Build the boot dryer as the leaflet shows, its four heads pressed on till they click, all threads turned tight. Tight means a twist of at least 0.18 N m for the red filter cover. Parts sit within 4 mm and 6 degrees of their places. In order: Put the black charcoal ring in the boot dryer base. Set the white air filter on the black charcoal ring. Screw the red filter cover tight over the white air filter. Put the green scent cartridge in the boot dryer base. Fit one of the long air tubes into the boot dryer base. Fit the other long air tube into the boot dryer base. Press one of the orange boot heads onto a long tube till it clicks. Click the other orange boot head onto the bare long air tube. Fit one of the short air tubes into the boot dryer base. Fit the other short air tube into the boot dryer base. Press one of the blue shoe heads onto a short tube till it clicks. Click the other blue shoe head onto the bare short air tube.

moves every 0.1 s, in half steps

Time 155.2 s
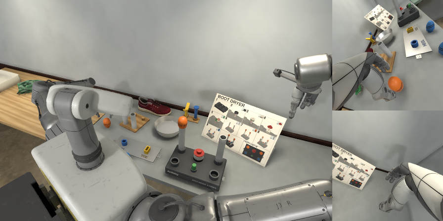C537 R619622407500600500574500567070t512508634i526593635m507594635r489543571e592595306 L392726531500600500400500494065t512490634i526408635m507409635r489457571e355634457

hold
L501498498
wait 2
L501496496
hold
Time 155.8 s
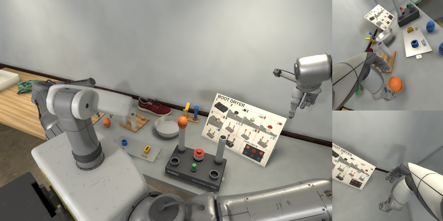C537 R619622407500600500574500567070t512508634i526593635m507594635r489543571e592595306 L392726531500600500400500494065t512490634i526408635m507409635r489457571e355634457

L501496496
hold
hold
L502510500
L502524501
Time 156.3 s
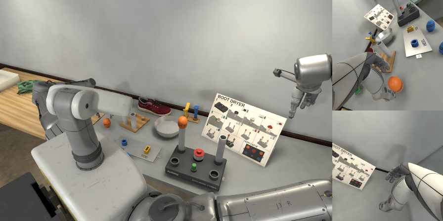C537 R619622407500600500574500567070t512508634i526593635m507594635r489543571e592595306 L392727531500600500400500494065t512490634i526408635m507409635r489457571e355635457

L502532500
L500536498t500498500i500502500m500501500
L500532498502500500500t501495500i500505500m500505500
L501528498i500505500
